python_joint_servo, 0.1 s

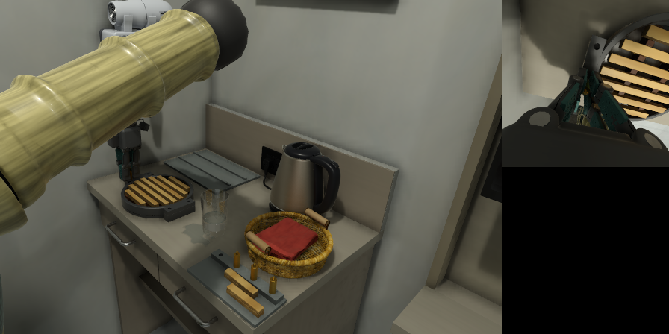R joints 109 -15 67 87 112 64 -91, 548 385 54, 0 0 -100, 8 -100 0, 7. Torso joints 549. Base. Camera 203 -564 528, 59 69 -42, 77 -63 5
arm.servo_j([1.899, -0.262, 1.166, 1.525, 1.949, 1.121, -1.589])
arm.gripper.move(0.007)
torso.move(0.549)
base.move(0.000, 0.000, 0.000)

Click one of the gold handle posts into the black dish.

arm.servo_j([1.900, -0.260, 1.169, 1.526, 1.951, 1.127, -1.591])
arm.gripper.move(0.000)
torso.move(0.548)
